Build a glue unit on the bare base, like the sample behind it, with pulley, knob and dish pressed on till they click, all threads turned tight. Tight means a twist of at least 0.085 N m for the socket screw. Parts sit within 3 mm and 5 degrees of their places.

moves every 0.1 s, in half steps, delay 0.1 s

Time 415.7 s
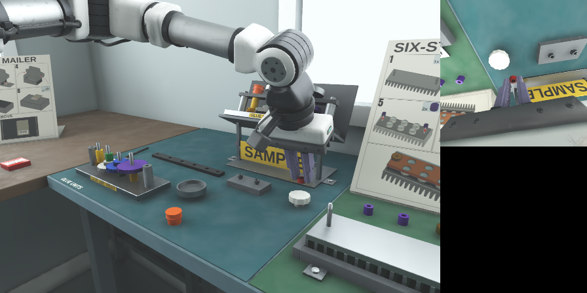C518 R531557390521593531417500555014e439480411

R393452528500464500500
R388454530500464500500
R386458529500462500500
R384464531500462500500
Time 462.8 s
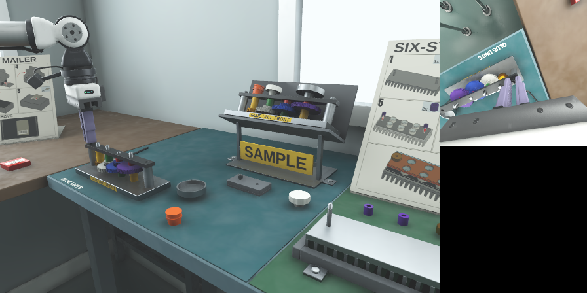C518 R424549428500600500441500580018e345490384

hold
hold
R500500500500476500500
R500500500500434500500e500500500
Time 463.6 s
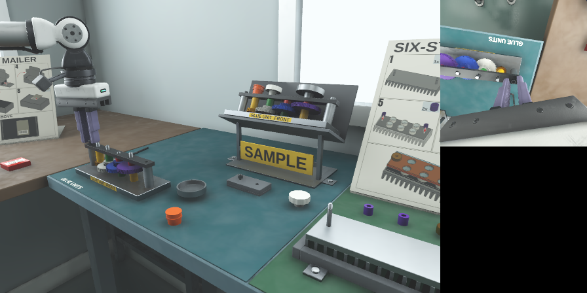C518 R424550429500600500401500514016e345489384

R500500500500388500500e500496500
R499500501500388500500
R500500500500386500500
R500500500500386500500
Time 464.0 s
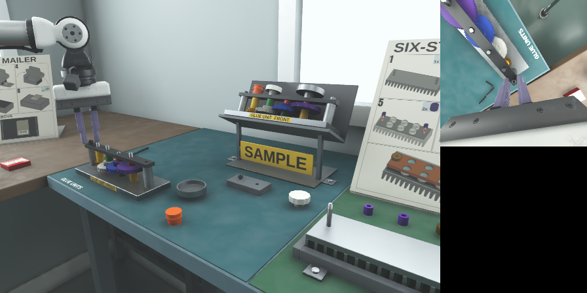C518 R424550429500600500420500440016e345488384

R500500500500388500500
R500500500500388500500
R500500500500386500500e500496500
R500500500500386500500
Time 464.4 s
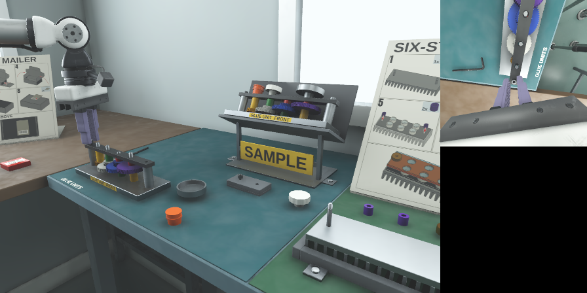C518 R424550429500600500487500401016e345486384

R500500500500386500500
R500500500500386500500
R500498500500386500500
R500498500500388500500
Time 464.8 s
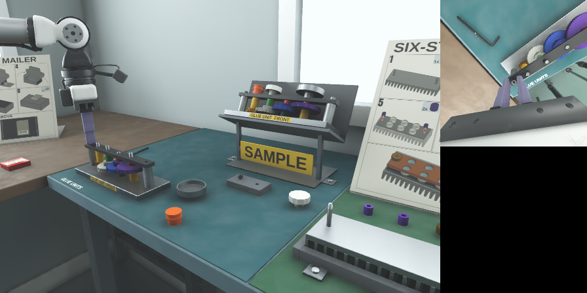C518 R424549429500600500562500422016e346484384

R500500500500388500500
R500500500500386500500
R500500500500386500500
R500500500500388500500
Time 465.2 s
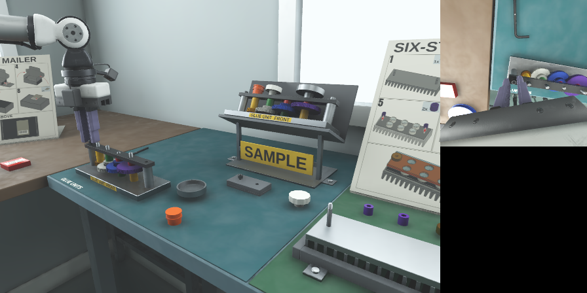C518 R424549429500600500599500489016e346481384

R500500500500388500500
R500500500500386500500e501490499
R500500500500386500500
R500500500500386500500
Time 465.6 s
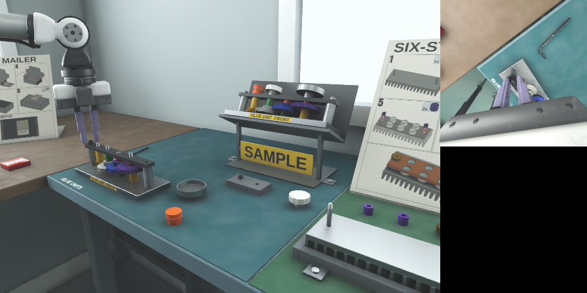C518 R424549429500600500578500563016e347478384

R500500500500410500500
R500500500500452500500
hold
R500500500
